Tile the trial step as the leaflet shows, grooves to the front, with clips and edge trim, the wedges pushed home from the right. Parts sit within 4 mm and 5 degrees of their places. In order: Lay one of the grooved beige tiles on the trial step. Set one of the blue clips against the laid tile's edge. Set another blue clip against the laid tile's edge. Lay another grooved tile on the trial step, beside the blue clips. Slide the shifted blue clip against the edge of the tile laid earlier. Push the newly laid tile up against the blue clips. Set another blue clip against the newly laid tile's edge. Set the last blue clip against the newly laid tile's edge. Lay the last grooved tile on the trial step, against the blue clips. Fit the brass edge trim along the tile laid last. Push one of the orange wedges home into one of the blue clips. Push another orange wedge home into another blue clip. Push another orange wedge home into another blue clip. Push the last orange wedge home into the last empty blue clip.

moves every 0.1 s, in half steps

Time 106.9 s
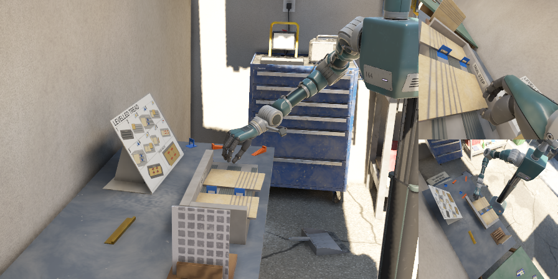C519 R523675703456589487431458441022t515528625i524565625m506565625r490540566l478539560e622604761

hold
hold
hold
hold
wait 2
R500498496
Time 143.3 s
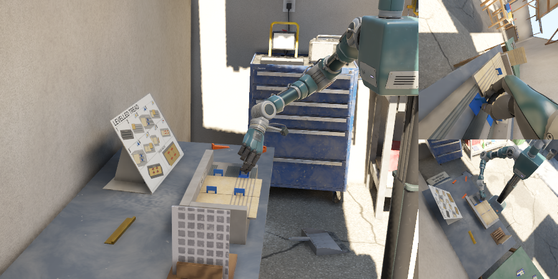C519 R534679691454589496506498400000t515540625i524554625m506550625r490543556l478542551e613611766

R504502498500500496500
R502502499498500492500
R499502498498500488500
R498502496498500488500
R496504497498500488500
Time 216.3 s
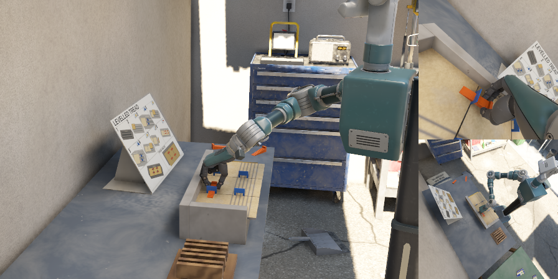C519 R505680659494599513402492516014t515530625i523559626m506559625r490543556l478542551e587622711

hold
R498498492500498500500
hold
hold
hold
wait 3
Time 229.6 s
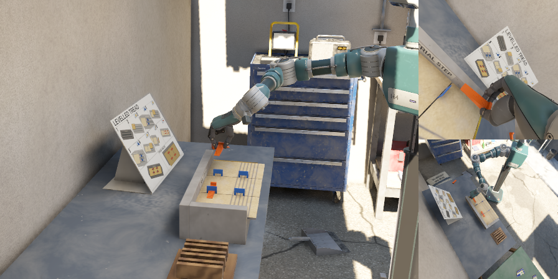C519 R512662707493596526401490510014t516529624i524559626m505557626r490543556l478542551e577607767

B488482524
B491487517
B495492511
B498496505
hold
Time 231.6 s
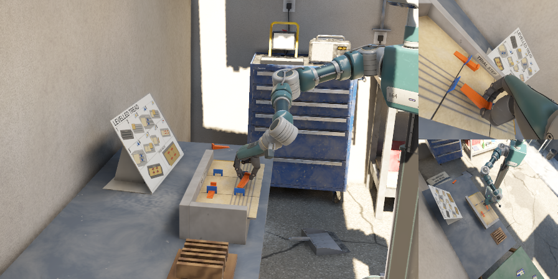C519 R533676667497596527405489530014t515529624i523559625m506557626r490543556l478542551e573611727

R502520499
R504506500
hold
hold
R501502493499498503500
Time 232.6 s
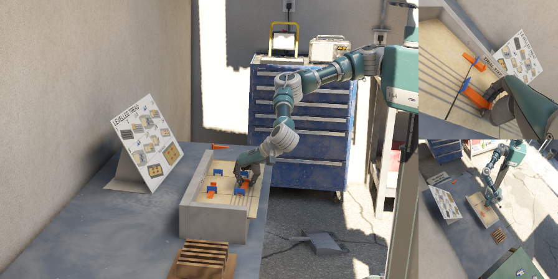C519 R532680663495597525405488528014t515529624i523559625m506557626r490543556l478542551e575613723

R506498490
R502498495
hold
R504498498
hold
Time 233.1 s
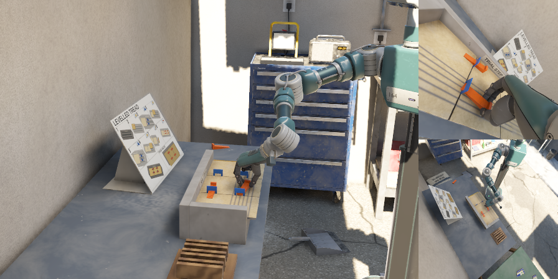C519 R533680662495597525405488528014t515529624i523559626m506557626r490543556l478542551e575613722

hold
hold
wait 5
R493498495501486502500
R483498489501474502500
R482498483501472502500
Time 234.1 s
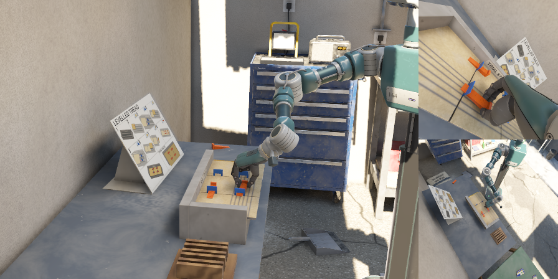C519 R530680660492596525402487517014t515529624i523559625m506558626r490543556l478542551e575612723

R486498478500476500500
R492498477498482501500
R496500480498490501500
R498500483500496500500
R500500487500498500500
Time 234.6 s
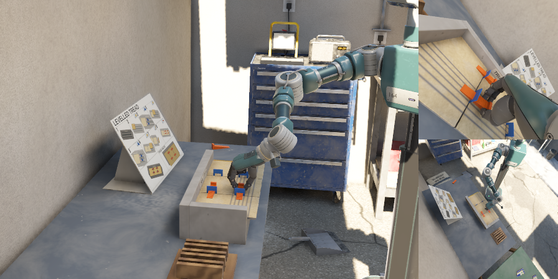C519 R527680655489596524401487506014t514529624i523559625m506558626r490543556l478542551e575612721

hold
R504496498
hold
hold
R502496499500504500500t500511497i500495498m500494497
R502496499500506500500t501500500i500500501m500499500
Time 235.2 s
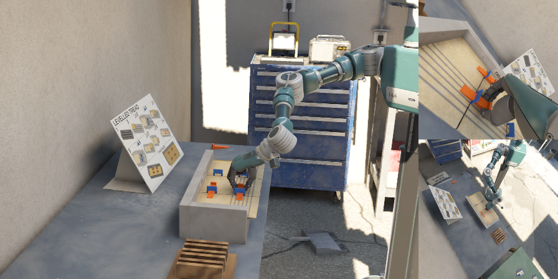C519 R527680654489596524401487506014t514529624i524559625m506558626r490543556l478542551e576612720

Rt500499500i500501500m500501500
R504494498t500499500i499502500m500501500
R503488501t500499499i500502499m500502499
R503482501t500498500i500503500m500503500
Rt500493500i500510500m500511499r500499504l500499503
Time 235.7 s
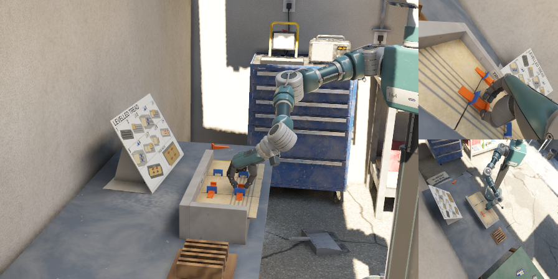C519 R527677654489597524401487508022t514525624i523563626m506562626r490543556l478542551e575611720

R503494501t501494500m500511499
Rt501497500i500507500r500498506l501498506
Rt501501500r500499504l500499503
R503496501t500499500i500503500m500502500r500500504l500500503
R503478505500502500500t500494500i500507500m500507500r500500502l500500502
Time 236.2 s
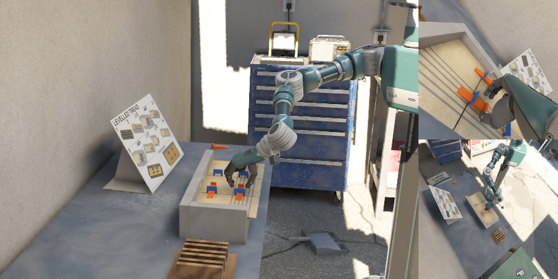C519 R527677654490596524401487508037t515521624i523573626m506573625r490541563l478540557e575610720

R502460517498504501500m500506500r500500502
R497464549497510499500r500500502
R494482581496516497500r500500502l501500501
R491490601496520497500
R491494609496524497500r500499501
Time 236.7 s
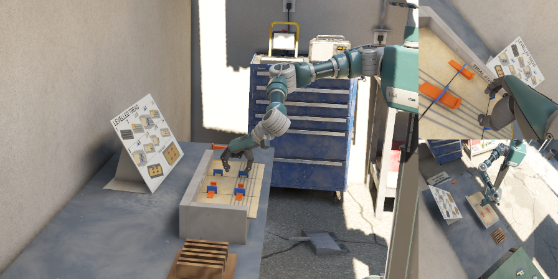C519 R525671673494597522403489521048t515515624i523578626m506578625r490541566l479540559e571606734

R490496612495524498500l500499501e494502590
R492498611495524498500e500506589
R492500611495524498500e505498588
R490502612495524496500e508496582
R490502612496524497500
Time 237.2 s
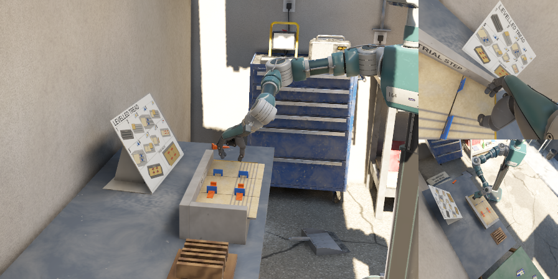C519 R522671700500598517409493541048t515515624i523578626m506578625r490540566l478539560e571606759

R490504612495524498500
R492506611495524498500
R490508612496524500500
R491512609494522501500
R492516611493522499500
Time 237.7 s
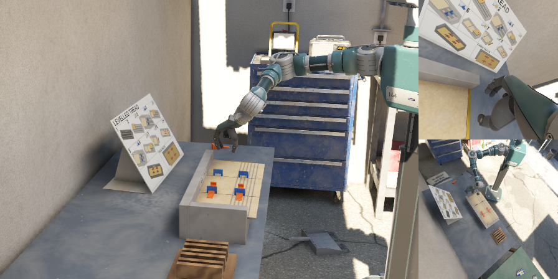C519 R519674734504599510421497562048t515515624i523578626m506578625r490540566l478539560e577604780

R491516609494524501500
R491518609496524500500
R491520609496522500500
R492520611494522501500
R492518611495524503500
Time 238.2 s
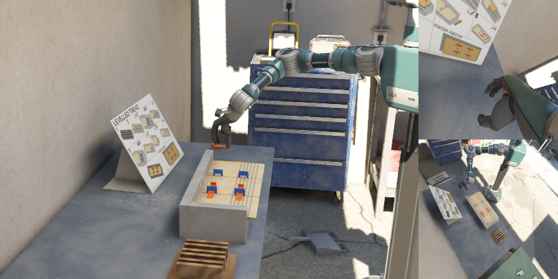C519 R516680764506600504437501578048t515515624i523578626m506578625r490540566l478539560e586602795

R491518609495524503500
R491518609495524503500
R491520609495524503500
R493520609495522503500
R493518609495522503500
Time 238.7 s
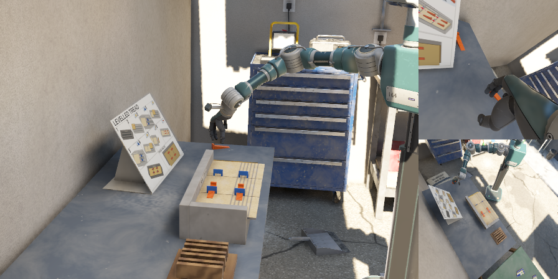C519 R512686794504600497455504589048t515515624i523578626m506578625r490540566l478539560e591600803

R493518609495522503500
R492518600495522503500
R496520573497516504500
R500520541499508503500
R502510517500504500500
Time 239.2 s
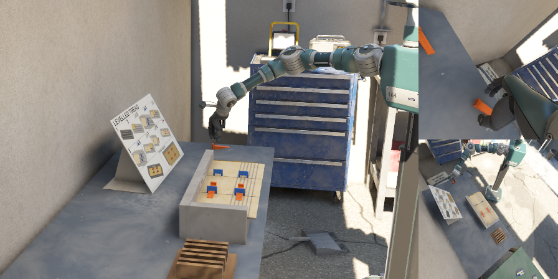C519 R510692814502600493468507595048t515515624i523578626m506578625r490540566l478539560e592602803

R503500505
hold
hold
hold
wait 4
R505514497501498502500t500505500i500494500m500495500
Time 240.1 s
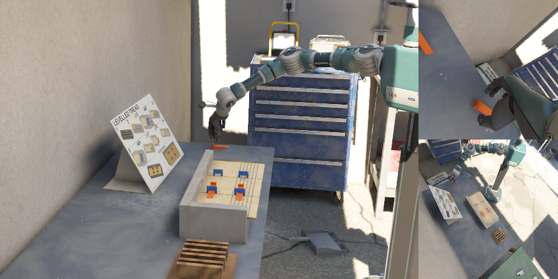C519 R510692814502600493469507595048t515515624i523578626m506578625r490540566l479539560e592602803

R505530497
R504536498501498502500t500505500i500494500m500495500
R502532499t500504500i500494500m500495500
R502522499t500504500i500494500m500495500
R504512498t500504500i500494500m500495500
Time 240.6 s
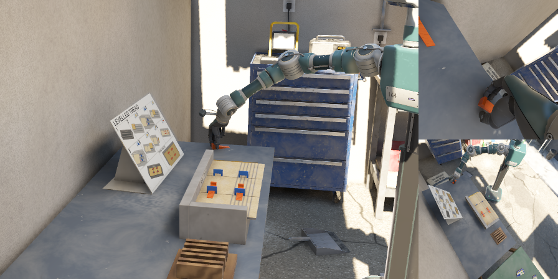C519 R510700813501600494467506594031t515522624i523567626m506569625r490540566l479539560e590606800

R504504500t500504500i500494500m500495500
Rt500504500i500494500m500495500
Rt500504500i500494500m500495500
Rt500504500i500493499m500495500
Rt500504500i500493499m500495500
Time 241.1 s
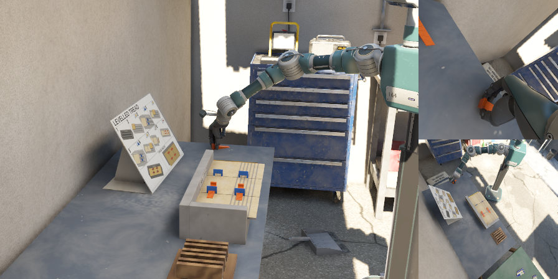C519 R510701814501600494467506594018t515527625i524559626m506561625r490540566l478539560e590606800

Rt500499500i500499500m500495500
Rt500502500i500499500m500499500
Rt501511497i499496498m500498498r500500499l500500499
Rt502519495i498491497m500495497r500500497l501500497
Rt502524493i498489496m500491496
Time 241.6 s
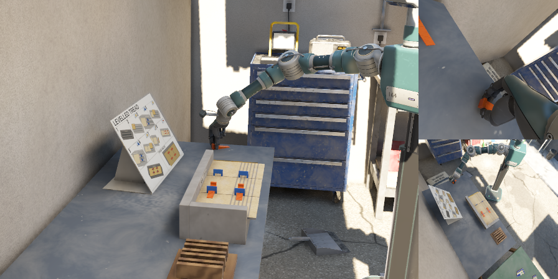C519 R510701813501600494467506594015t515529624i524558626m506560625r490540564l479539558e590606800

R504494498t502522493i498488496m499490496r500500497l501501497
R504478498i498487495r500500497l501501497
R507460496r500500497
R522442481500508500500r500500497l500500498
R541436462500518500500
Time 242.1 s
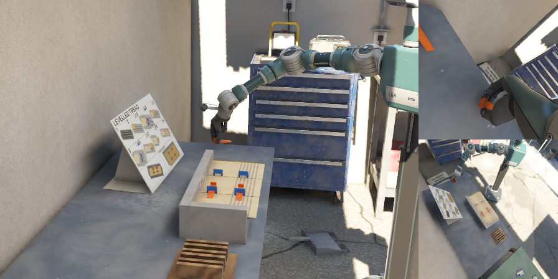C519 R513692811501600494471506596014t515529624i525558626m506560625r490540560l479540554e592602803

R560454443500528500500r500501497l500500498
R575480428500534500500
R579494419499536498500
R582496420499536498500t503521493r500501499l500501499
R582496420501538497500
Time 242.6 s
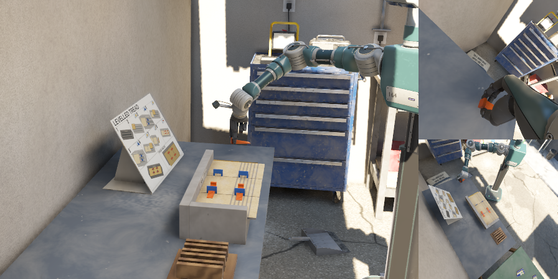C519 R530687793498600493499507600014t515529624i525558626m506560625r490541558l479540552e596598807

R582496420501538497500
R583496419499538498500r499501499l500501499e487502489
R583496419499538498500
R582496420499538498500
R582498420498538496500r500501499
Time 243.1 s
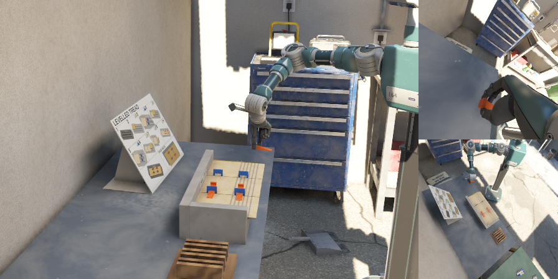C519 R553686770496600494537507593014t515529624i525558626m506560625r490542556l478542551e593599805

R582496420498538496500
R582496420499538498500
R582498420499538498500
R581498418499538498500
R580496420499536498500
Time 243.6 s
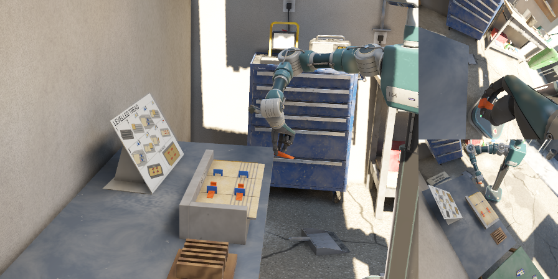C519 R574685749495600494566508575014t515529624i525558626m506560625r490543556l478542551e589603800

R575496425499534498500e481512474
R559498441499528498500
R542498459499520498500
R525500479
hold
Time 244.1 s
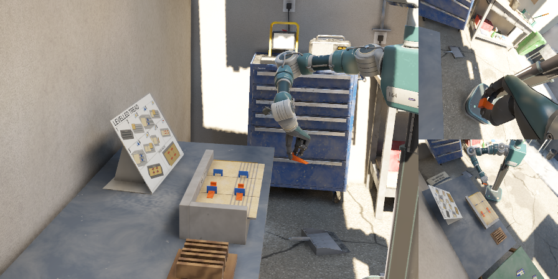C519 R585684738495600495578507562014t515529624i525558626m506560625r490543556l478542551e586606795

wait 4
R502500499
hold
R502500499
hold
hold
B502499499
B507497497
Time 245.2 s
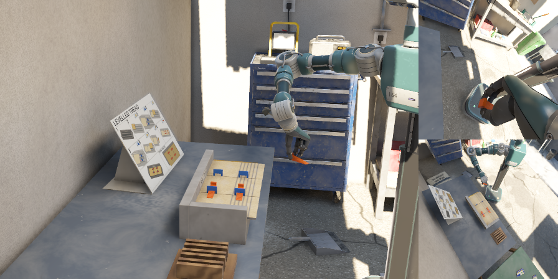C519 R585684737495600495579507561014t515529624i525558626m506560625r490543556l478542551e586606794

B513492494
Rt504521493i496486495 B521488491
B528484488
B534480485
B539476483
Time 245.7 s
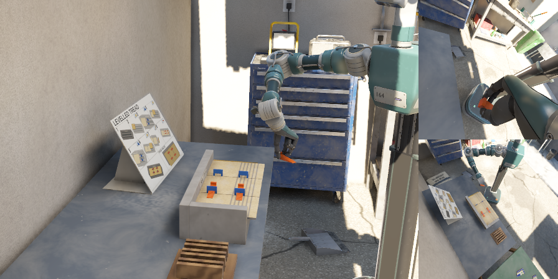C519 R574684740495600495580508559014t516529624i523558626m506559625r490543556l478542551e575606797

B544474481
B548472479
B551470477
Rt502521493i498486494m500492496 B553468476
B554467476
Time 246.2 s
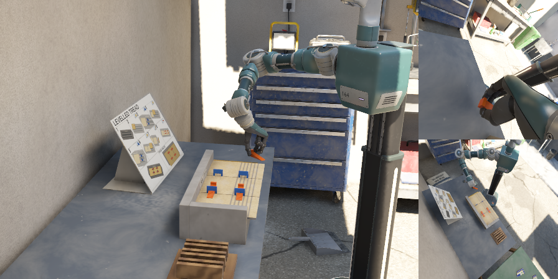C519 R543684747494600495585507552014t516529624i523558626m506559625r490543556l478542551e551606804

B555466475
B555467475
B554467476
B552469477
Rt501522493 B549471478
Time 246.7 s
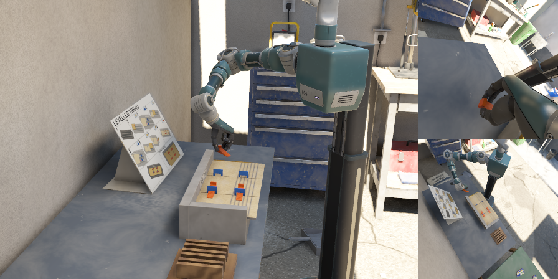C519 R512684759494600496590507544014t516529624i523558626m506559625r490543556l478542551e524606815

B545473480
B541476482
B536479484
R504498498501500502500 B530482486
R504498498 B524486490
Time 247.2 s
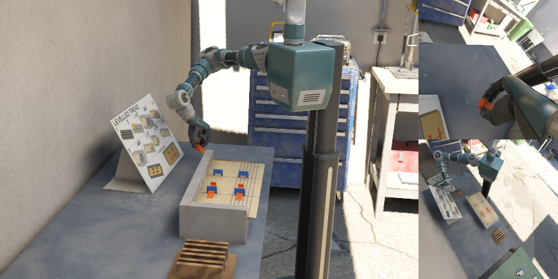C519 R491684768494600496592507538014t514529624i523557626m506559625r490543556l478542551e506606824

B517490493
B510495496
hold
hold
hold
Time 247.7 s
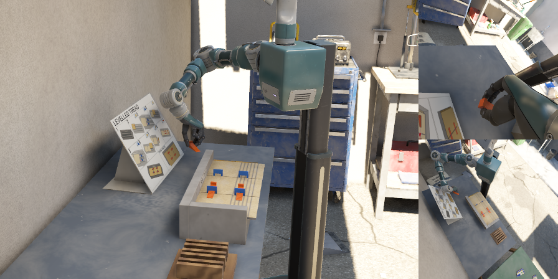C519 R485684771493600497593508536014t514529624i523557626m506559625r490543556l478542551e502606826

hold
hold
hold
hold
hold
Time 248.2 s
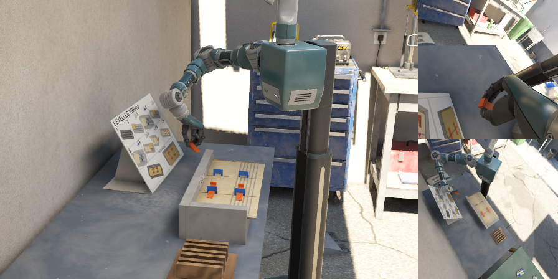C519 R485684771493600497593508536014t514529624i523557626m506559625r490543556l478542551e502606825

R509484484500506500500
R519470467500512500500
R529454448500518500500
R536444435500522500500
R538442427500526500500
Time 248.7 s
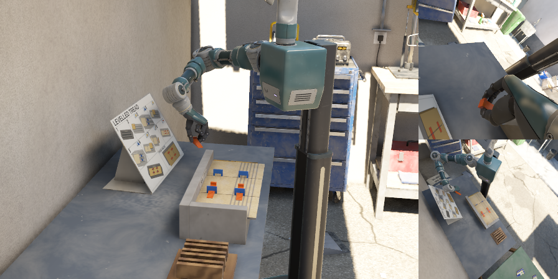C519 R490675761493600497597508524014t514529624i523557626m506559625r490543556l478542551e500606824

R540446424500528500500
R542460418500530500500
R545474414500532500500
R547488411498534501500
R549498410498534501500e467518456
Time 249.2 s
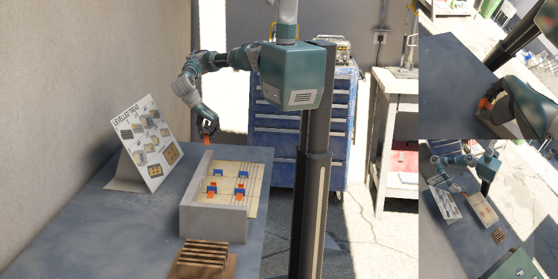C519 R501666739492600499600508496014t514529624i523557626m506559625r490543556l478542551e492609815

R550504407498534501500
R548508408500534500500
R548512408500534500500
R546518413498532501500
R540536426499528503500
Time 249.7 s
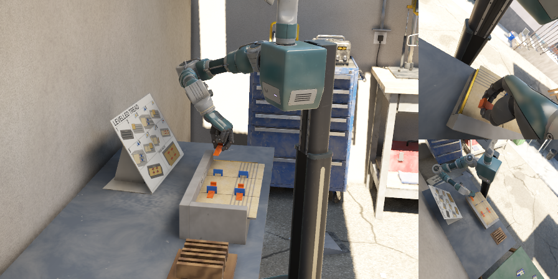C519 R513668717492600501594508468014t514529624i523557626m506559625r490543556l478542551e483617798

R531554444499522503500
R519556467498514501500
R509544486
R503524496
R502508499
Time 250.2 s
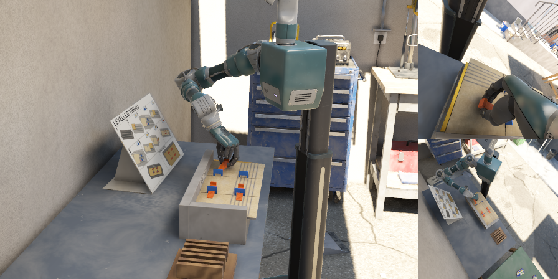C519 R518680706492600502589508456014t514529624i523557626m506559625r490543556l478542551e483626792

hold
hold
hold
R497504495497500499500
R494508489496500497500
R496508488
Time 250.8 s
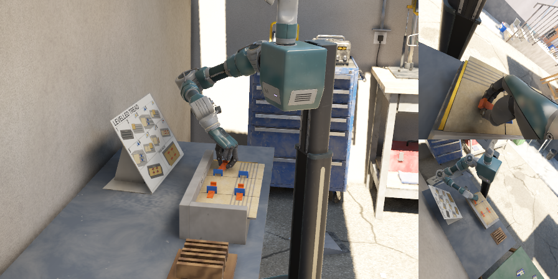C519 R517681705493600500589506455014t514529624i523557626m506559625r490543556l478542551e483626792

R501504488
R504502486
R507500487
R506500490
R502500492
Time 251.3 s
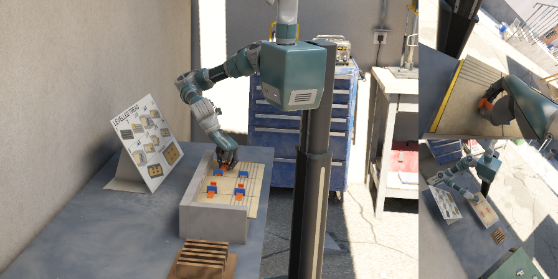C519 R518681703493600500589506455014t515529624i523558626m506559625r490543556l478542551e483627789

R500500496
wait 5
R504500498
R504500500
hold
hold
hold
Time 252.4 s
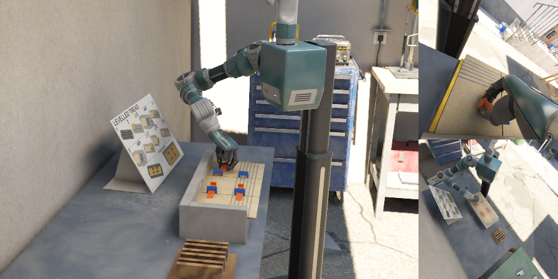C519 R518681702493600500589506455014t515529624i523558626m506559625r490543556l478542551e483627789

R493500495498488501500
R485500490499476503500
R482500480501472502500
R485500476501476502500
R489500476500484500500e486494466
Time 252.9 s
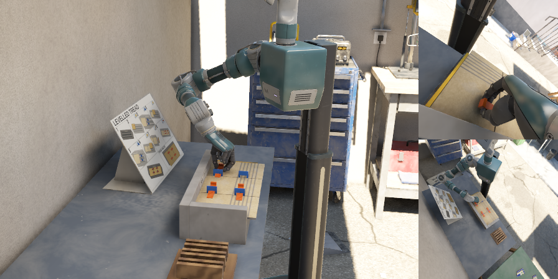C519 R513681698492600498596508473014t514529624i523557626m506559625r490543556l478542551e480627782

R496502480500490500500
R498502483
R501500488i498488495m500492497
R502500492
hold
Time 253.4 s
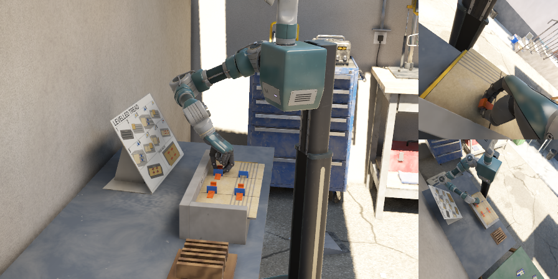C519 R513681695492600498597508476014t514529624i523558625m506559625r490543556l478542551e478627777

hold
hold
R501502497500502500500t501511497i499494498m500496498
R502502495t501500500i500499500m500499500
R503500496500502500500t500499500i500501500m500501500
R501498497t500499500i500502500m500502500
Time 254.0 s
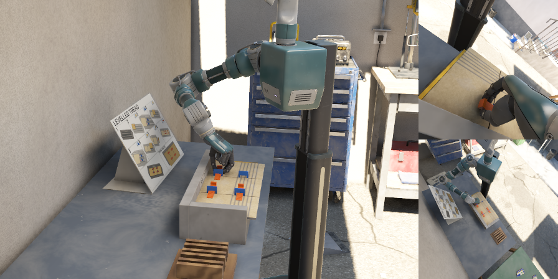C519 R513681695492600498597507475018t515526625i523559626m507560625r490543556l478542551e478627777

R502490499t500499500i500503500m500503500
R503484501t500498500i500503500m500503500
R503488501t500493500i500511500m500509500r500500503l500499503
Rt500495500m500509500r500499504
Rt500498500r500498507l501498506
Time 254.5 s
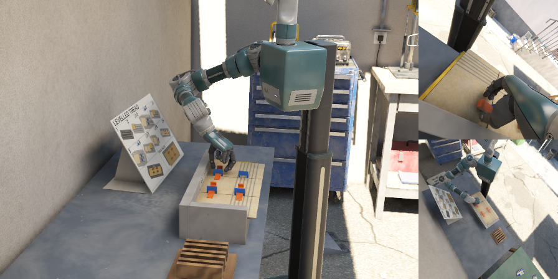C519 R512679695492600498597507475034t514521625i523570626m507570625r490542559l478541553e478626778

Rl500499503
R503496501i500502500r500500503
R502474504t501494500i500507500m500506500r500500502l500500502
R499450510498504501500m500507500r500500502
R486444537497512499500r500500502
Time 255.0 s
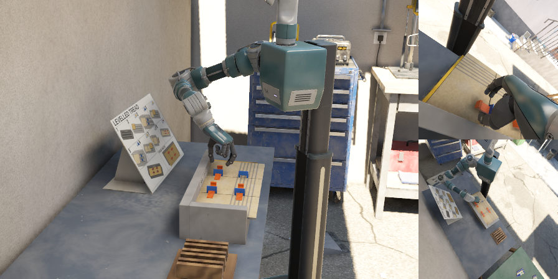C519 R512672697492600497596507473045t515517625i523577626m507577625r490541565l478539558e477623779

R474448569494520497500r500500502l501500502
R467456591492526498500
R464464597492528498500
R461468596491528496500
R458468595489530497500
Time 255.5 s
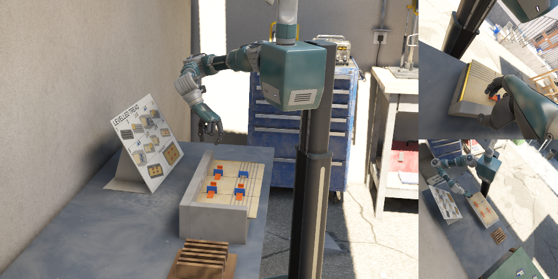C519 R501661722494599491586501449047t515516625i523578626m507579625r490541566l479539559e490612812

R457468596490530499500
R456468594490530499500
R453468594490530499500
R453468594491528500500
R450468593491528500500
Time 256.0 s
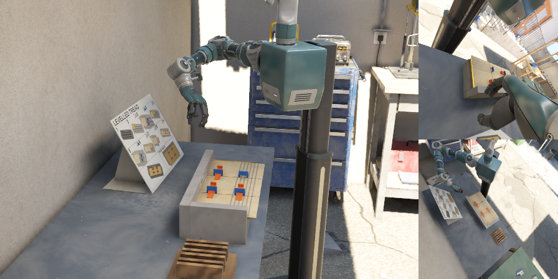C519 R488653748491598483569494428047t515516625i523578626m507579625r490541566l479539559e516596835

R449466591491530500500
R448468589489530501500
R448468589490530503500
R446468589490530503500e550478512
R445468587491530505500
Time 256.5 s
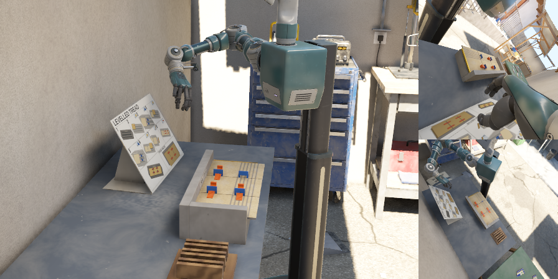C519 R474645770485596477549487414047t515516625i523578626m507579625r490541566l479539559e534584842

R442468586491528505500
R442468586491528505500
R439468585491530505500
R438468583492530507500
R437470582492530507500
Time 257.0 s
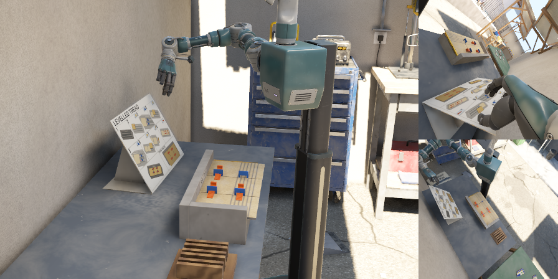C519 R455635797472593474522480404047t515516625i523578626m507579625r490541566l479539559e539582843

R438478579492528507500
R444506569494526506500
R454538557497522506500
R472572533498514505500
R491598512
